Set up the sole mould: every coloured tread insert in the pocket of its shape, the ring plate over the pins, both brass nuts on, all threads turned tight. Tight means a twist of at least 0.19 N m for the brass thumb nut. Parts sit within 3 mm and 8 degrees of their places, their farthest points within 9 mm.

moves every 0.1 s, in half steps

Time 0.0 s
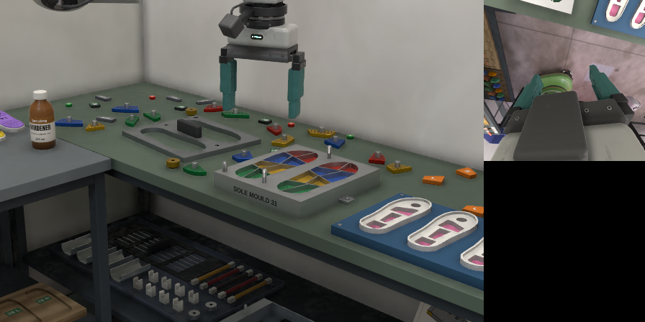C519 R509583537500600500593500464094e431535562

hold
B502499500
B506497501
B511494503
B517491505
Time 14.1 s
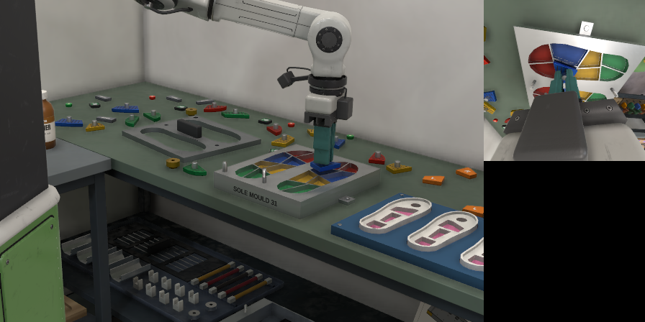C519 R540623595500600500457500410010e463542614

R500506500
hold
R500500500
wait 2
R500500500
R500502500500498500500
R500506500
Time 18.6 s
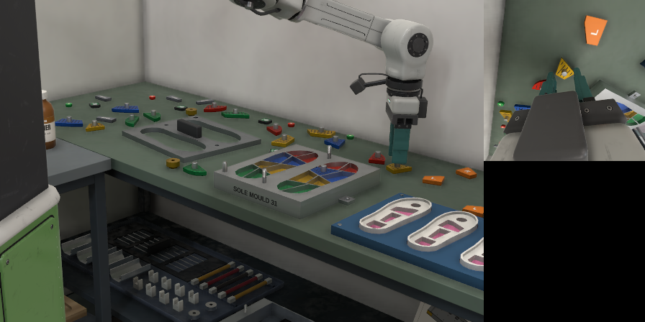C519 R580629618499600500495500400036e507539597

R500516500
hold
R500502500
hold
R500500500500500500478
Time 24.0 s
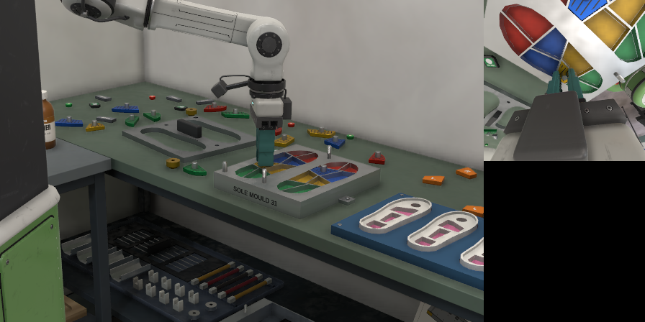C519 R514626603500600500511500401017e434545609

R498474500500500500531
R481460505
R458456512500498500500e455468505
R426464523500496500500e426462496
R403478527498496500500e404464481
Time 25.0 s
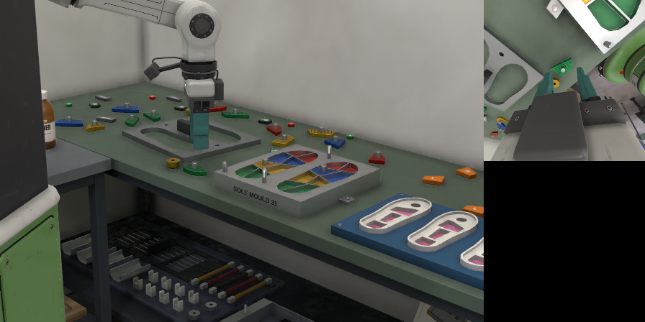C519 R481621613501600500516500401048e404534601

R490518502
R498512500
hold
hold
hold
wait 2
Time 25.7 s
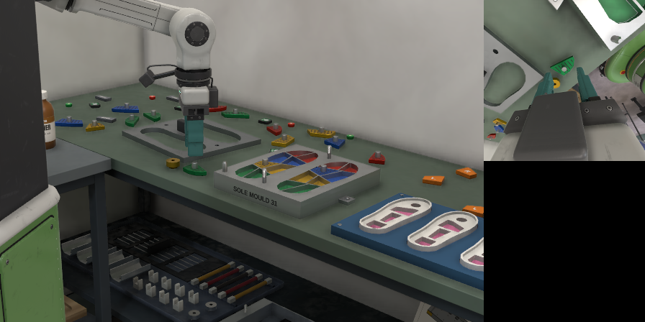C519 R479624613500600500516500401048e403535600

hold
hold
R502510500500498500474
R502524500
R502532498
R500530500
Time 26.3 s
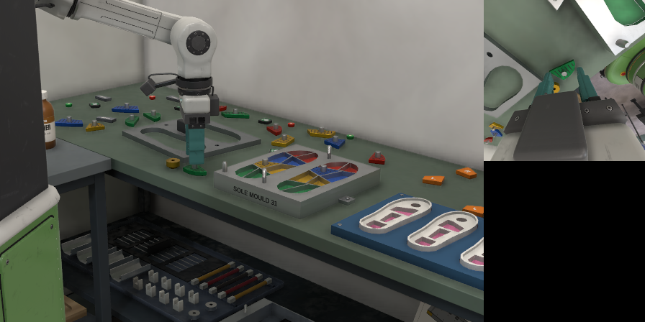C519 R480629613500600500516500401046e404538599

R500524500
R500516500
hold
hold
R500500500500500500478
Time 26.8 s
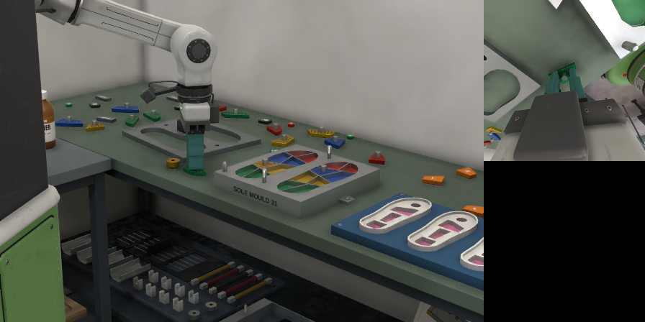C519 R480632613500600500516500401018e405539599

hold
hold
hold
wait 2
R500482500
R502462498502502500500
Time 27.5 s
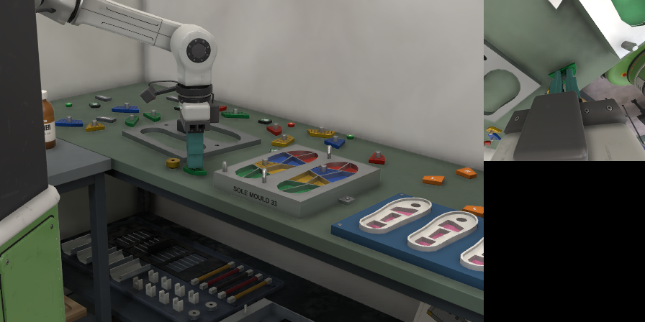C519 R480631613500600500516500401010e405539599

R509446493500508500500
R517440484500516500500
R531442472500530500500
R545450460500542502500e534470540
R558464452500552502500e553476547
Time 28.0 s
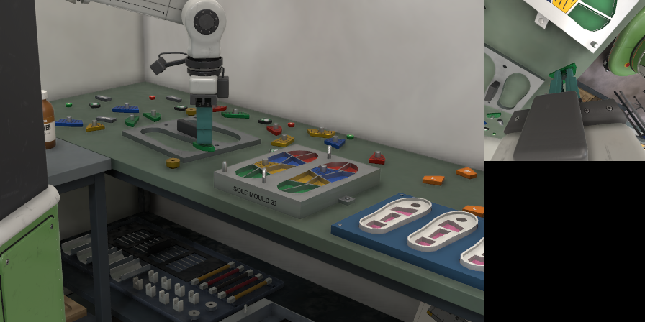C519 R486616608500600500496500400010e408532605

R565476445500560500500e568486545
R568486442500564500500e576492542
R568492442500564500500e583498537
R568496442498564500500e590498534
R568500442498562500500
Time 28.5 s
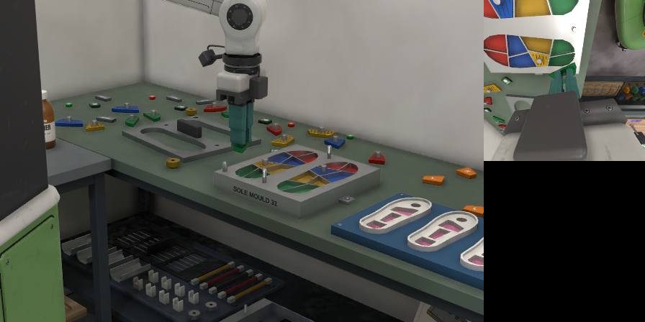C519 R502613594500600500447500415010e428529616

R568504442500562500500
R568508442500562498500
R561518447500556498500
R551526455500548500500
R537532469500536500500
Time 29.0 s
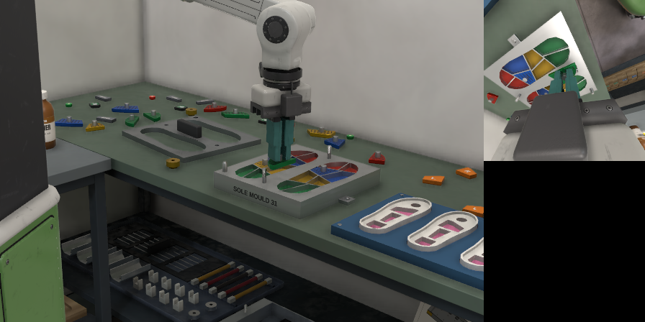C519 R520617579500600500409500459010e453532619

R523532479500522500500
R512526490500510500500
R505516495500504500500
R500508500
R500504500
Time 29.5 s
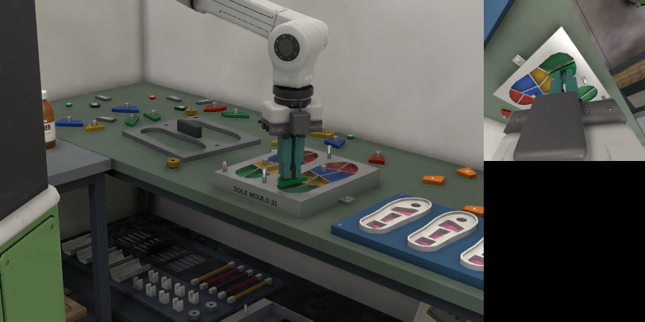C519 R524622576500600500405500469010e459535618

hold
R500500500
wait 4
R500502500
R500506500
R500508500
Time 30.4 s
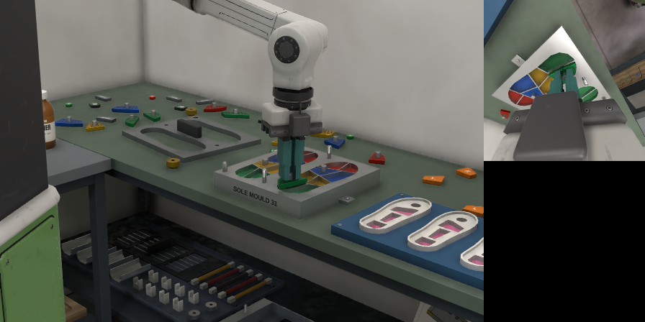C519 R524624576500600500405500469010e459535617

R500510500
R500510500
R500510500500500500510
R500506500500500500507
hold
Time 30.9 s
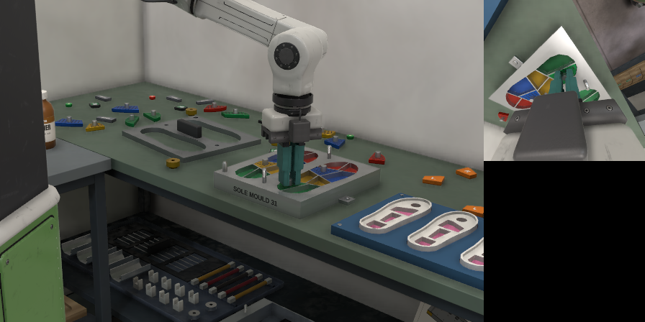C519 R524626576500600500405500469010e459536617

hold
hold
hold
hold
hold
R498488498
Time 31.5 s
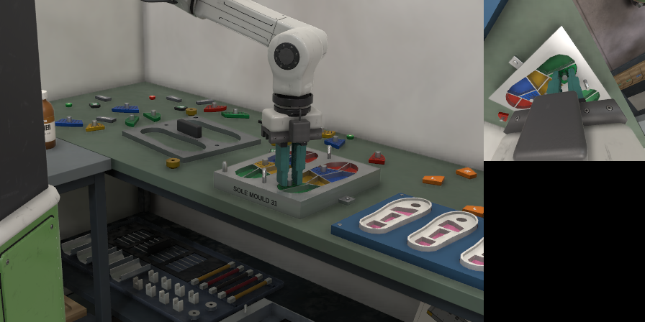C519 R524626576500600500405500469017e459536617

R500474500500500500530
R510462512500498498500
R521458523498492498500
R536460540498486500500e508474511
R550466556498480500500e519476509
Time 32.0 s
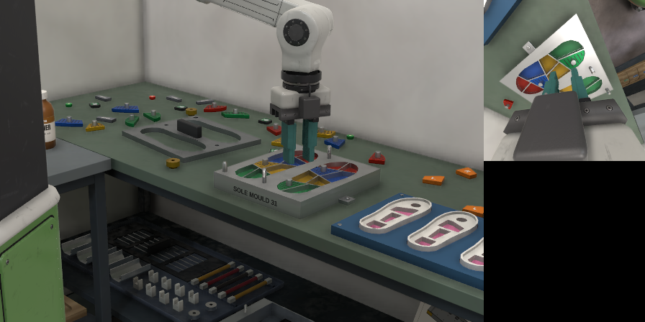C519 R529616582500600499407500462032e459532619

R564474573498474500500
R572482584498470500500
R578490587496470497500
R578494587496470497500
R577498589498470498500e552498492
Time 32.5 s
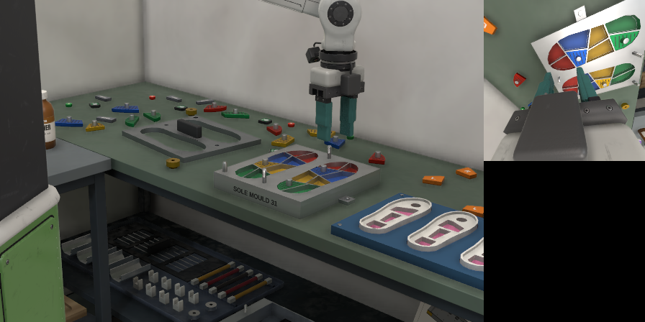C519 R548613605502600496421499439047e468531619

R579500589500468498500e560494489
R579504589501468496500e570502483
R576510587499470496500e572504477
R569522580498474498500
R560530568500476498500
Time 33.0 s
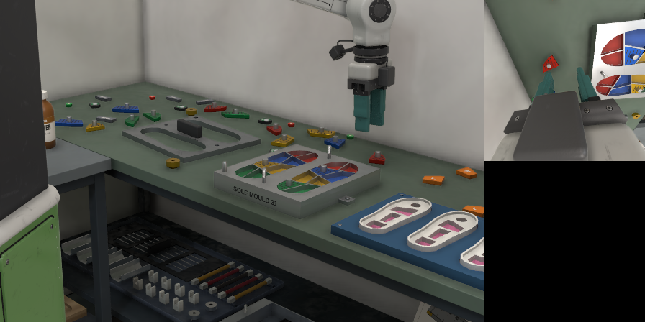C519 R566615625504600495438499421047e486531613

R543536547500482498500
R527536533502490498500
R514532516502496498500
R505522507502498498500
R500512502
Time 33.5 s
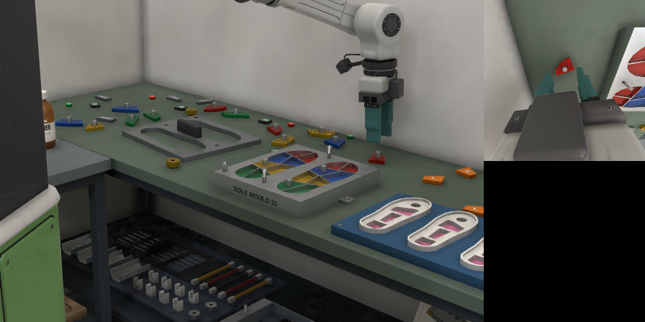C519 R573623633506600496446500416047e499534606

R500506500
hold
hold
hold
R500510500500500500475
R500522500
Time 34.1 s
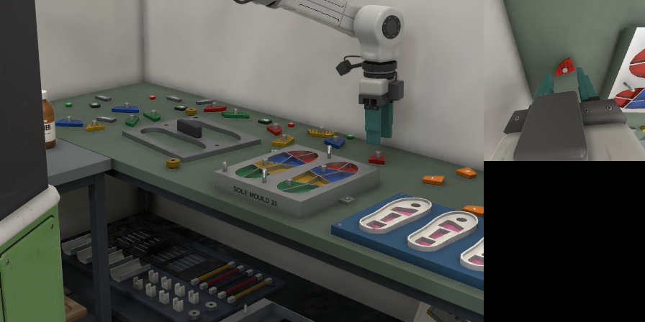C519 R573624633506600496446500416047e499535605

R500530498
R500530498
R500524500
R500516500
R500506500
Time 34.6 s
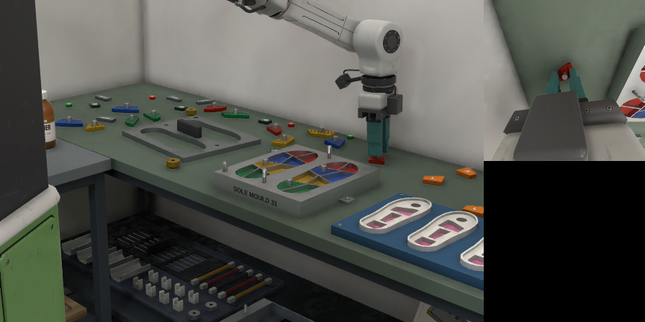C519 R573631633506600496446500416022e503538600

hold
hold
R500498500500500500478
hold
R500500500
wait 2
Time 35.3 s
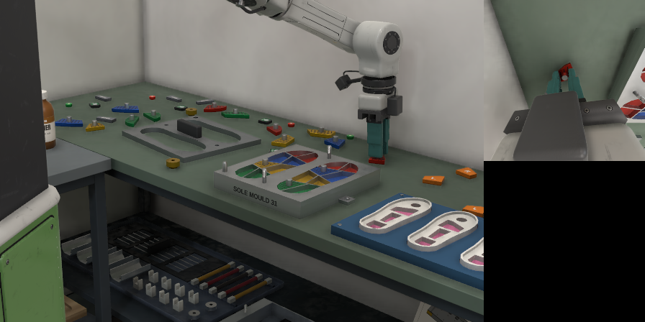C519 R573632633506600496446500416013e503538600

hold
hold
hold
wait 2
R500482500
R500462498
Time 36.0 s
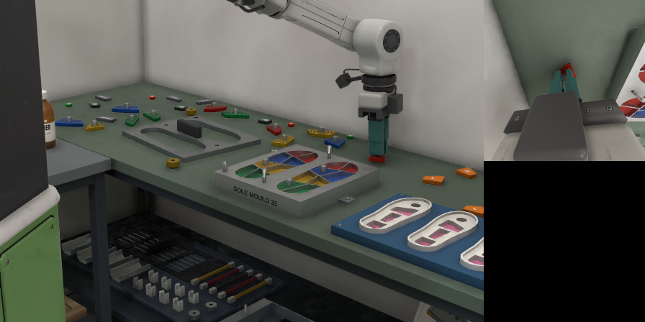C519 R573631633506600496446500416010e503538601

R494444489500502500500
R484440471500504500500e442474550
R471442451500506500500e431474550
R460452431498508502500e429482542
R449470413498510502500e428496531
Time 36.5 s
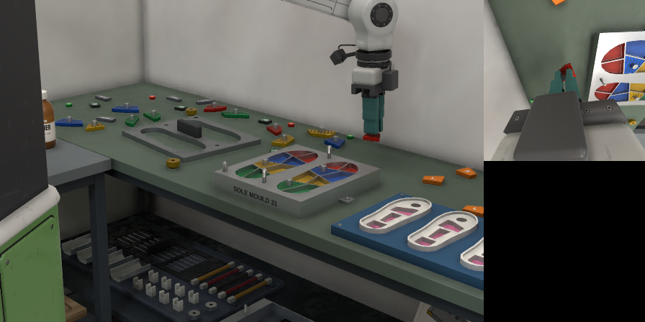C519 R567616621506600496442500419010e487532613

R443486400498512500500e433502524
R446504405500512500500
R454518418500512502500
R467530438498508502500
R478532458498506500500
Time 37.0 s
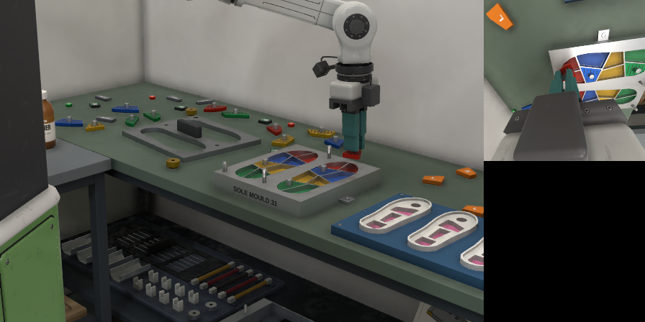C519 R555619601505600496434500424010e474535615

R489526480
R495516493
R500510498
hold
R500502500
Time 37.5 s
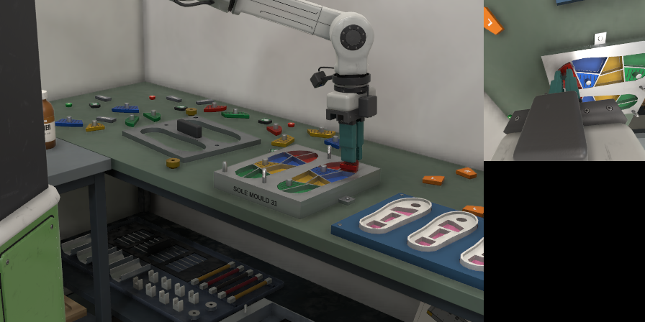C519 R554623599506600495434500425010e474538614

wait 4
R500502500
R500506500
R500510500
R500510500
R500510500
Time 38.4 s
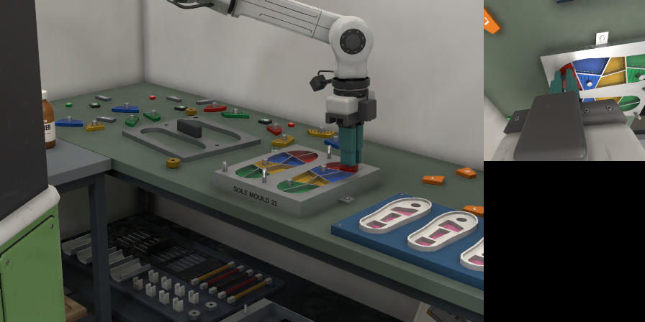C519 R554625599506600495434500425010e474539613

R500508500500500500510
R500504500500500500507
hold
R500500498
hold
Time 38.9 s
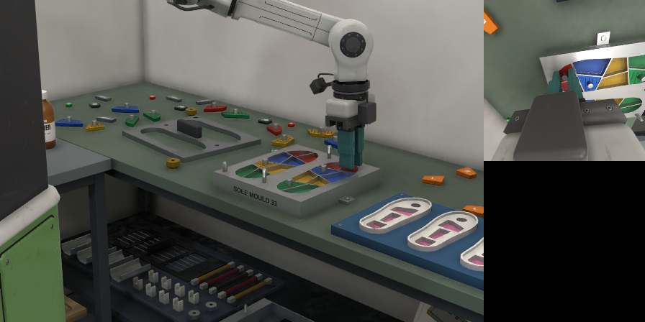C519 R554626599506600495434500425017e474539613

hold
hold
hold
R500486500
R500474502500500500531e500480510
R494462513500498502500
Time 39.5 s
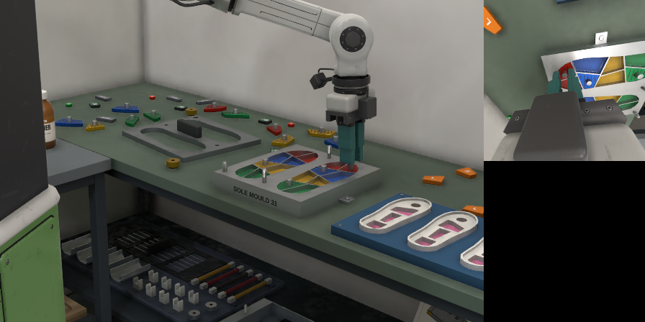C519 R554623599506600495434500425017e474538614

R488458526500496502500
R479460543502494500500
R472466560502494500500
R465474580502492502500
R460482591501488504500
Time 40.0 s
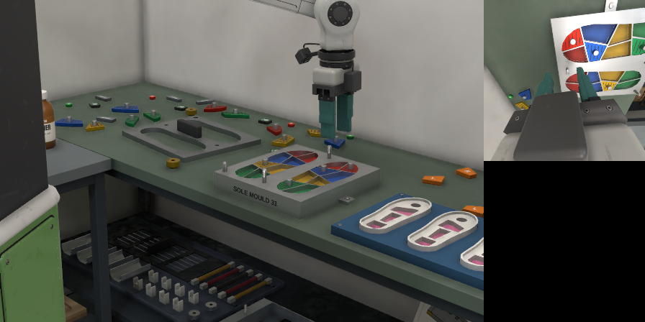C519 R548614612505600497438500422048e466532618

R457490594502488502500e466482513
R457494596502488502500
R457498596502488502500
R457498596502488502500
R457504596502490502500
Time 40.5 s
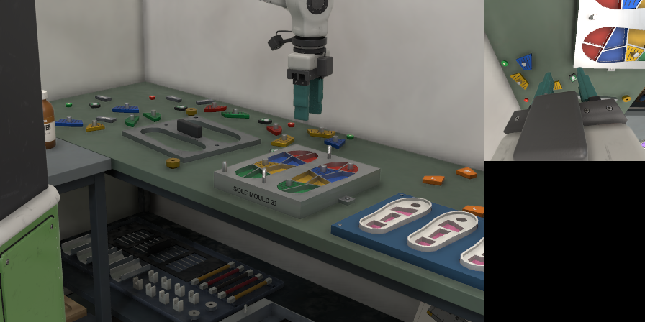C519 R535613640502600498448500415048e459529620

R457510594504490503500
R460522585504490503500e504502499
R469530572502490502500e517504497
R478534551502494502500
R485534534502496502500
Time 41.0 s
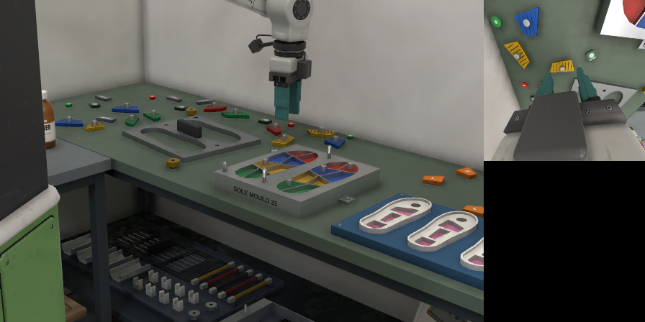C519 R527620659500600499454500411048e461530619

R493528517
R497520506
R500510500
R500504500
R502502500
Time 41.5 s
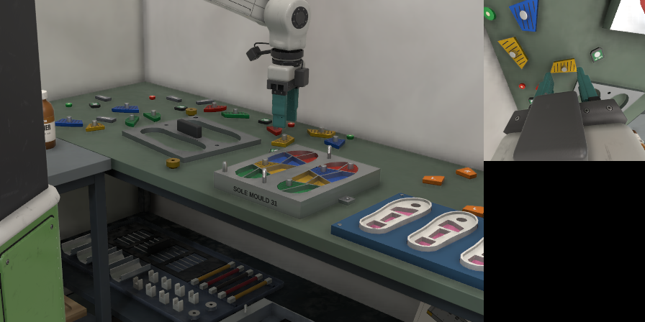C519 R526624661500600500455500411048e463533618

hold
hold
hold
R498510500500500500474
R500524500
R500532500
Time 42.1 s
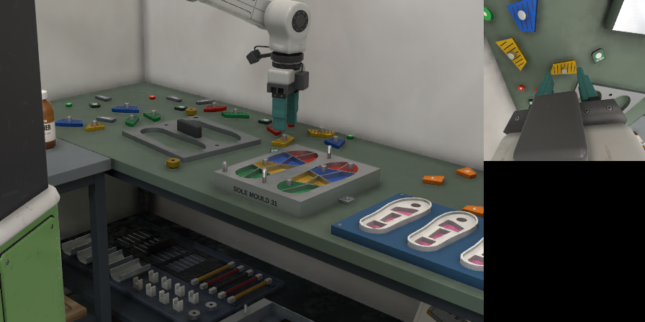C519 R526626661500600500455500411048e464534617

R500530500
R500524500
R500516500
hold
hold
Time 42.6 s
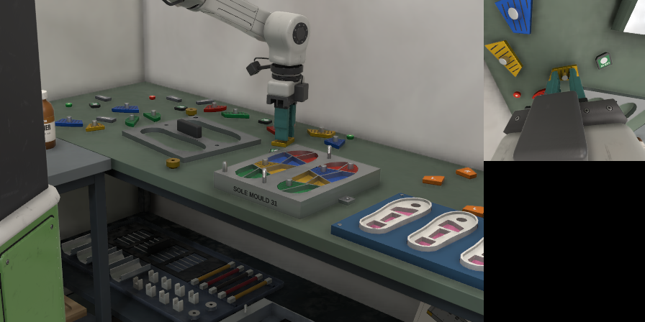C519 R526632661500600500455500411022e467537615

R502498500500500500478
R500500500
hold
hold
hold
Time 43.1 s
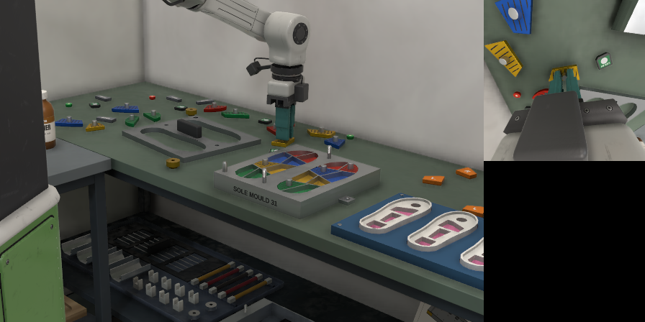C519 R526632661500600500455500411011e467537615

hold
hold
hold
R500482500
R500462498
R502444486
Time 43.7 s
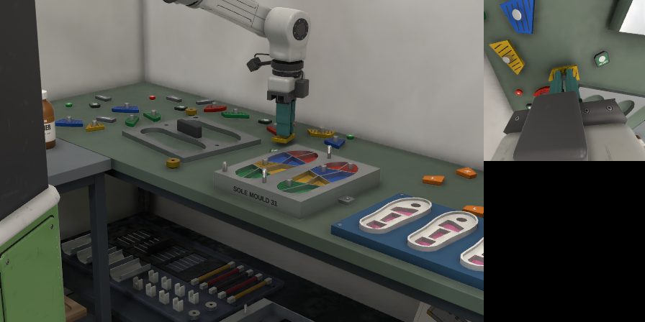C519 R526628661500600500455500411010e465535617

R503438468e454464519
R502440446500502500500e451466519
R502450425e453474513
R505464404498504500500e458484508
R507476392e469490503
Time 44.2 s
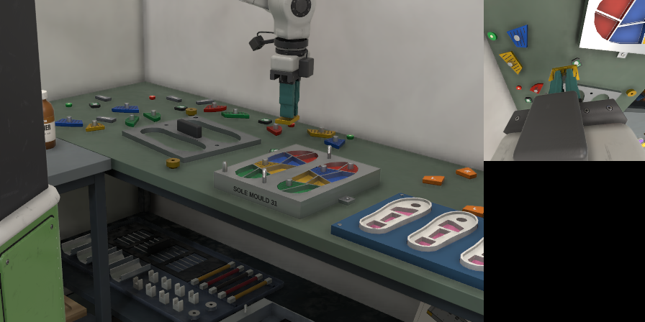C519 R527615645500600501453501411010e453528620

R508486382498504500500
R506492382500504500500
R506498382500504502500
R508500382498504502500e509508497
R508504382498504500500e517512497
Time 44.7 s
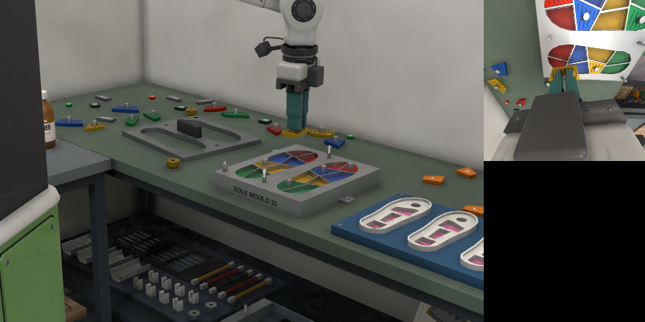C519 R529613614500600500450500413010e451530620

R508508386500504500500e521518493
R506518396500504500500e526526490
R506526412500504500500
R504532436
R502532460
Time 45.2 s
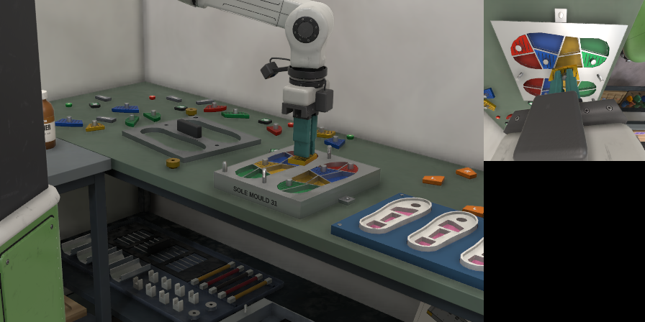C519 R531618589500600501448501415010e457536617

R501528480
R501518492
R500510498
hold
hold
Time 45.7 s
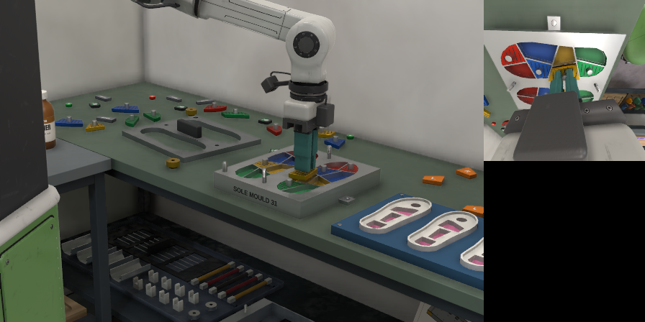C519 R531623586500600500448500415010e458539615

hold
R500502500500502500500
R500504500
R500508500
R500510500
R500510500
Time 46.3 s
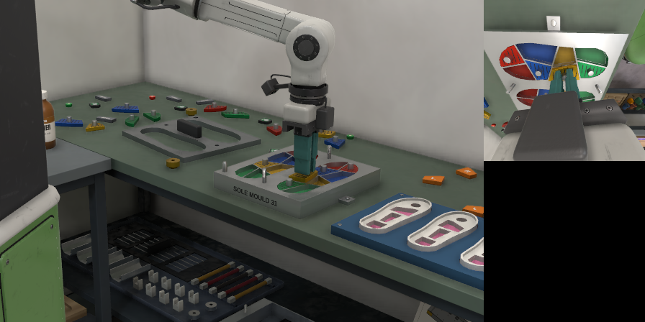C519 R531624586500600500447500415010e458540615

R500510500
R500508500500500500510
R500506500500500500507
hold
hold
